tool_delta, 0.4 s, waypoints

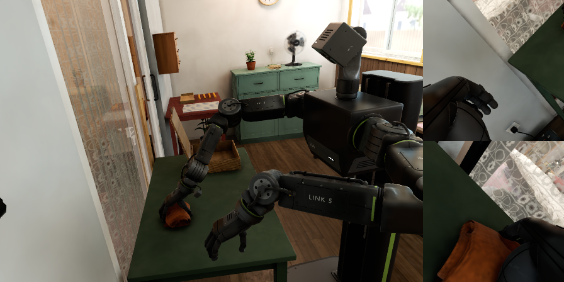R -193 644 838, -1 100 0, -99 -1 -15, 81, tips 12 -16 101, 17 85 105, 3 86 105, -11 84 102, -24 85 87. L -5 495 508, 0 100 1, 100 0 -1, 50, tips 12 -8 104, 18 -71 106, 3 -70 105, -11 -71 102, -23 -73 92. Base. Camera 655, -4 38 92, 100 9 0

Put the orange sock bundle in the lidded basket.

R500500501500500500475t500517504i500482500m500481500r500484500l501485504 L500500500500500500501t500500500i500500500m500500500r500500500l500500500 B500500500
